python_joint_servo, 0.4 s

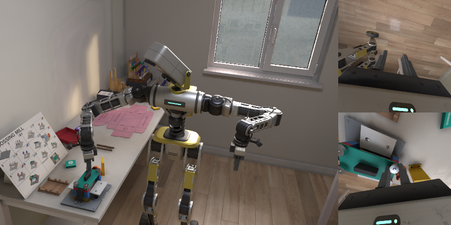R joints 43 61 -44 97 71 -96 82, 429 -362 111, -1 1 -100, -82 -57 1, 23. L joints 71 87 -63 122 94 -97 -55, 330 369 229, 0 -2 -100, 100 0 0, 40. Torso joints 449. Base. Camera 1564 288 1072, -88 -19 -44, -24 97 6
right.servo_j([0.758, 1.068, -0.774, 1.701, 1.233, -1.673, 1.435])
right.gripper.move(0.023)
left.servo_j([1.238, 1.516, -1.101, 2.123, 1.642, -1.690, -0.961])
left.gripper.move(0.040)
torso.move(0.449)
base.move(0.000, 0.000, 0.000)

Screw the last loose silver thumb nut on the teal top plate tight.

right.servo_j([0.723, 1.049, -0.718, 1.694, 1.203, -1.688, 2.298])
right.gripper.move(0.013)
left.servo_j([1.238, 1.514, -1.101, 2.122, 1.641, -1.691, -0.960])
